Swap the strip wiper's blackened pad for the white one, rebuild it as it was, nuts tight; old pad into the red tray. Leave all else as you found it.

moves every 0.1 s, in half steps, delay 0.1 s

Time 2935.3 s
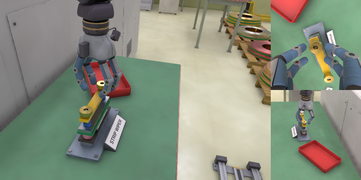C533 R481576372500600500585500447040t519472647i518528647m482528647r482472647e537456322

hold
R500502502500500500500t500502500i500498500m500498500r500502500
Rt500506500i500495500m500495500r500505500
R500500500
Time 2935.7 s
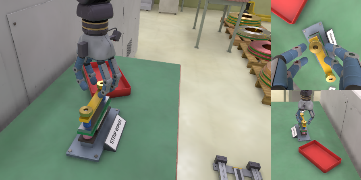C533 R481576372500600500584500446039t519473647i518527647m482527647r482473647e537456322

Rt500506500i500495500m500495500r500505500
Rt500506500i500495500m500495500r500505500
Ri500495500m500495500r500505500
Rt500503499i500496499m500496499r500504499
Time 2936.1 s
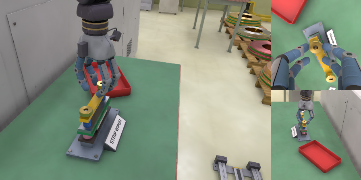C533 R481576372500600500584500446027t519479647i518522647m482521647r482479647e537456321

Rt500507497i500489496m500492497r500509497
R502500500500498500500t500512495i500484493m500487494r500513494
R502500500500490500500i500484494r500512495
R504500500500478500500t500514495i500483494m500490497r500509497
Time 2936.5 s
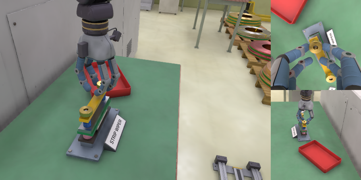C533 R481576372500600500585500447024t519480647i518520646m482511643r482489643e537456321

R506500497500460500500m500495499
R510498497500440500500m500497500
R514498498500414500500t499512496i500484495m500498500r500502500
R516500500502394500500t499511496i500486495m500500501r500501500
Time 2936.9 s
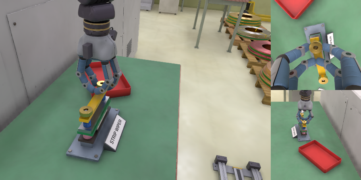C533 R482576371500600500597500478024t520480646i518520646m482507642r482493642e538455321

R516500500502384500500t499510497i500486496m500501501r500499501
R516500502500382500500t499509497i500489497m500503501r500498501
R515500510500382500500t499507498i500491498m500505501r500495502
R512500515500380502500t499506498
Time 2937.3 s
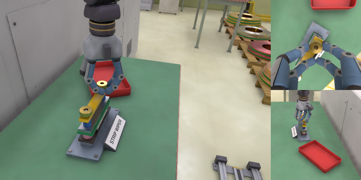C533 R486576372500600500584500554024t519481647i518521647m482508643r482492643e540455321

R510500513502380502500t499505498i500492497m500505501r500495501
R508500515502382500500m500503501
R504498518502382500500i501491497m500501500
R500500518500382500500t500508498i501486496m500496499r500504499
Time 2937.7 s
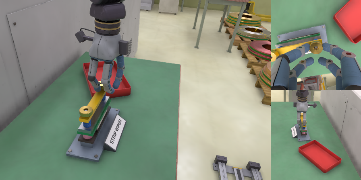C533 R488576375500600500517500598025t519480646i518522647m482513644r482487644e540455322

R498500516500382500500t500512496i501483494m500492497r500508497
R494500517500382500500t500511497i501484495m500493498r500507498
R490500515502382500500t499511496i501483494m500495498r500505498
R489500513502380500500t499510497i501486495m500499500r500501500
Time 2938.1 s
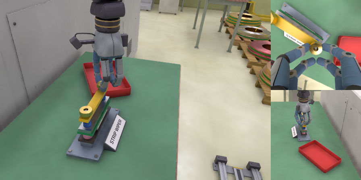C533 R486576378500600500440500580024t520481647i518520646m482507642r482493642e539456325

R485500510502380500500t499508497i501489496m500503501r500497501
R485500508502382500500t499506498i501491498m500505502r500495502
R485498506500382500500t498505498i501493498m500507502r500493502
R482498500500382500500i501494499
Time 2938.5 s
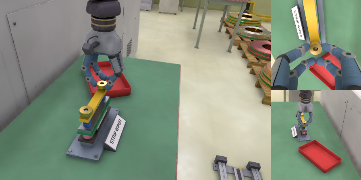C533 R484576380500600500400500510024t520480647i518520646m482510644r482490644e537458326

R482500498500382502500i501493498m500503501r500497501
R483500492502382502500t500508497i501490496m500498499r500502499
R485500490502380502500t500510497i501487496m500495498r500505498
R488500485502380500500t500509497i501489496r500504498
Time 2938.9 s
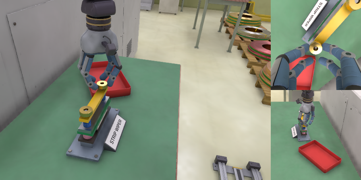C533 R480576379500600500425500434025t519480647i518520646m482513644r482487644e536458325

R492500483500382500500t499508498i501490497m500499500r500501500
R492500483500382500500t499509497i501489496m500499500r500501500
R498500480500382500500t499508498i501491498m500502501r500499501
R498500482502386502500t499507498i501493498m500503501r500498501
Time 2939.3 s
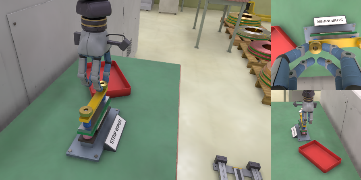C533 R479576376500600500498500400024t519479647i518520646m482510643r482490643e535458324

R502500486502404502500t499508498i501492498m500502501r500499501
R505500489500428500500t499506498i501494498m500503501r500496501
R503500494500460500500t499507498i501493498r500497501
Ri501494499
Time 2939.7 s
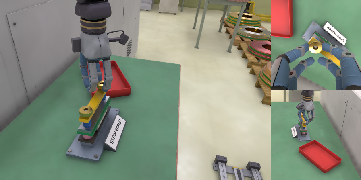C533 R480576373500600500556500417025t519479647i518520646m482513644r482487644e536457322

Ri501494498r500499500
Rt500508497i501492497m500499499r500502499
Rt500506498i501493498
R500500500500506500500t500502500i500498500m500499500r500501500
R500500502500514500500t500499500i500501500m500501500r500499500
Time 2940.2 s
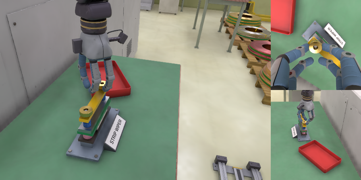C533 R480576373500600500558500418025t519479647i518520646m482513644r482487644e536457322

R498500504500528500500i500501500m500502501r500497501
R497500506500544500500t500499500i500501500m500502501
R497500510498572500500i500502500m500503501r500497501
R498500514498598500500t500497500i500504500m500504500r500496500
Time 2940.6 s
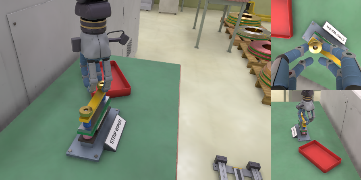C533 R479576374500600500542501409028t518477647i518522647m482514644r482485645e536457323

R500500516498612498500t500494499i500507500m500509501r500491501
R502500518500614498500m500511501r500489501
R506500517500614500500t500497499i500503500
R510500515500614500500m500506501r500494501
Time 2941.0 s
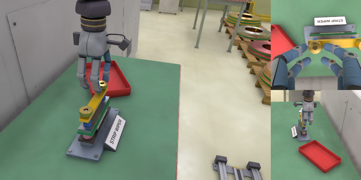C533 R479576378500600500461500408040t518472647i518528647m482523646r482476646e535458325

R512500513498614500500
R513502511498614500500m500502501
R515500506498616500500
R516500502500616500500
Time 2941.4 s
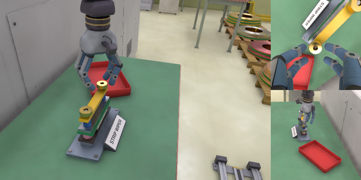C533 R481576380500600500411500454040t518472646i518528647m482527646r482473647e536458326

R518500500500614500500
R518500498498614500500
R515500494498614500500
R515500490498614498500
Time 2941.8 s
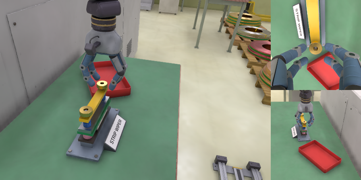C533 R485576380499600500409500542040t518472646i518528647m482528647r482472647e539457325

R513500486500614498500
R509500487500608500500
R505500491500570500500
hold
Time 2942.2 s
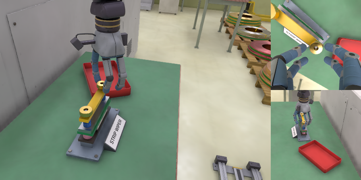C533 R487576377500600500463500593040t518472646i518528647m482528647r482472647e540456323

R500500500500504500500
hold
Rt500501500i500498500m500498500r500502500
Rt500505500i500495500m500495500r500505500
Rt500508500i500495500m500495500
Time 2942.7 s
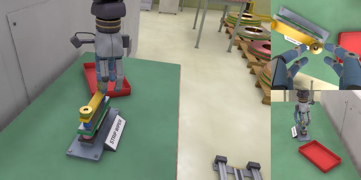C533 R487576377500600500468500595037t518473646i518527647m482526647r482474647e540456323

Rt500504500i500495500m500495500r500505500
Rt500504500i500495500m500495500r500505500
Ri500498500m500498500r500502500
Rt500504499i500493498m500494498r500506498
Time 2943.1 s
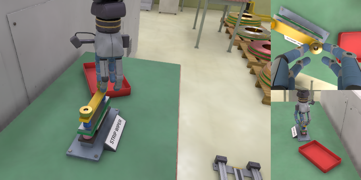C533 R487576377500600500468500595028t518478646i518522647m482521647r482479647e540456323

Rt500508497i500487495m500489496r500510496
Ri500488496
R500500502500490500500t500508498i500487496m500492498r500508498
R498500502500478500500t500508498m500496499
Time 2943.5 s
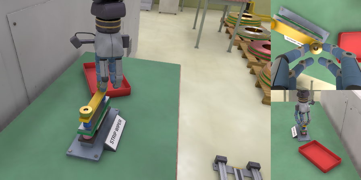C533 R487576377500600500466500594025t519480646i518521646m482511643r482489643e540456323

R497500506500458500500i500487496
R495500509500438500500t500509497
R493500511500414500500i500486496m500498499r500502499
R489500509500396500500t499508497i500489496m500501500r500499500
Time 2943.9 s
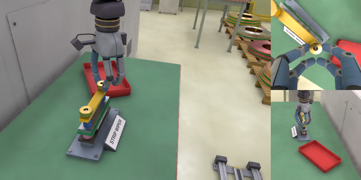C533 R486576379500600500431500573024t519480646i518520646m482509643r482491643e539456325

R485500508502384500500t499509497i500487496m500499500r500501500
R483498508502380502500t499510497i500485495m500498499r500502499
R483498506502380502500t499511496i500484494m500496498r500504498
R482498502502382500500
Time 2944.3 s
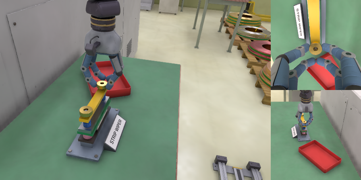C533 R483576380500600500400500500023t519480646i518519646m482507642r482493642e537458325

R482500498502382500500i500486495m500498499r500502499
R483500492500382500500
R485500490500380502500
R486500487502380502500
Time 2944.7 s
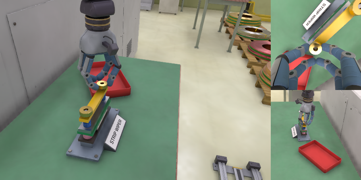C533 R480576379500600500432500427024t519480646i518520646m482507642r482493642e536458325

R492500483502380500500t499511496i501486495m500499500r500501500
R492498483502382500500t499512496i501485495m500498500r500502500
R498500482500382500500t499510496i501488496m500500501r500500501
R500500482500384502500t499511496i501486495m500498499r500501499
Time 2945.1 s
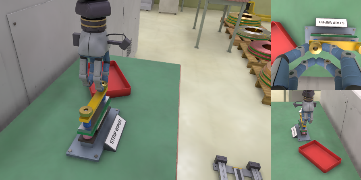C533 R479576376500600500498500400024t519480646i518520646m482507642r482493642e535458324

R502500484500404500500t499512496i501485495r500502499
R505498489500428500500t499511496i501486495
R503500494500460500500t500513495i501485495
Rt500509497i501490497m500503501r500497501
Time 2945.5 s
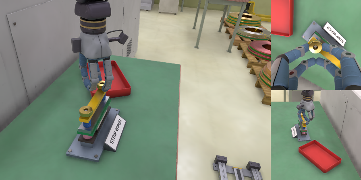C533 R479576373500600500556500417024t518480646i518520646m482507642r482493642e536457322

Rt500510497i501489497m500501501r500499501
Rt499511496i501487496m500499500r500501500
Rt499509497i501490497m500498499r500502499
R500500500500506500500t500503499i500496499m500499499r500501499
R498500502500514500500t501500500i500501500m500501500r500499500
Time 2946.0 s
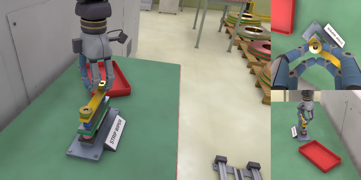C533 R480576373500600500558500418024t519479646i518520646m482507642r482492643e536457322

R498500504500528500500t500499500m500502500r500498500
R497500506500544500500i500501500
R497500510500572500500t500499499i500501499m500502500r500498500
R498500514500598500500t500497500i500503500m500504501r500496501
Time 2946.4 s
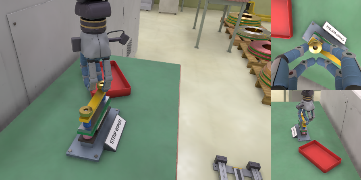C533 R479576374500600500541500409028t519477647i518521646m482508642r482491642e536457323

R500500516498612500500t500493500i500507500m500511502r500489502
R502500518498616500500m500515503r500485503
R506500517498616500500t500497500i500504500m500514503r500486503
R510502515500616498500m500510502r500490502
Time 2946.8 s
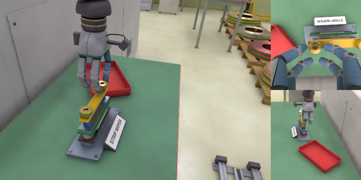C533 R479576377500600500470500405039t519472647i518526646m482517644r482483644e535458324

R512502513500616498500t500501500
R513500511500616500500m500503501r500497501
R517498506498616500500m500502501
R518500502498616500500
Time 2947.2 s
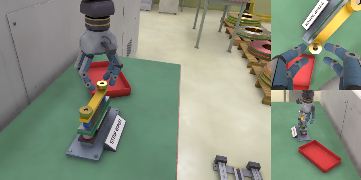C533 R482576380500600500406500466040t519472647i518528646m482527646r482473646e537458326

R518502500500616500500
R516500498500616500500
R515500494498616500500
R515500490498616500500
